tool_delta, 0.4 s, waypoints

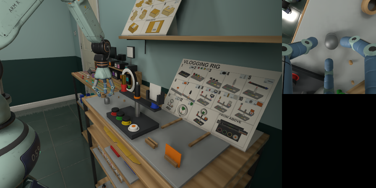R -202 299 799, 0 100 0, 79 0 62, 46, tips 0 -31 147, 27 15 147, -27 15 146. Base. Camera 1195, 0 35 94, 100 -1 0

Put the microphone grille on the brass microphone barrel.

R498508505500500500499t500500500i500500500m500500500 B500500500
